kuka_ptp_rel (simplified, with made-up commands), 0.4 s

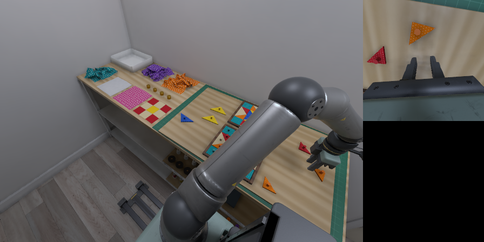R joints 105 44 -24 85 19 56 33, -261 -510 880, 0 1 -100, -22 98 1, 30. Torso joints 474. Base. Camera -18 87 1486, 43 -54 -72, -79 -62 0

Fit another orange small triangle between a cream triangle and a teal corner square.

PTP_REL {A1 5.13, A2 6.71, A3 0.29, A4 -11.61, A5 0.95, A6 4.82, A7 -2.06}
